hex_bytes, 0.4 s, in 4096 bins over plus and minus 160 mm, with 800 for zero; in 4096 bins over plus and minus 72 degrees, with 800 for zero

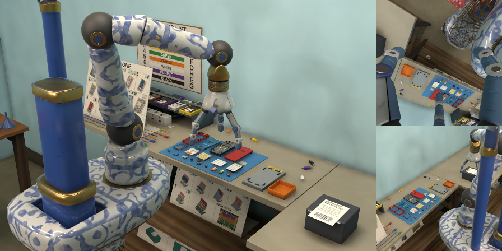R 86 570 1242, 0 100 0, -75 0 66, 136, tips 0 -76 147, 66 38 147, -66 38 147. Base. Camera 838, 0 39 92, 100 0 0

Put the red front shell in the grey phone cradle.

49EBA97FE8008008004018008678037717B180488F7B1804800800800
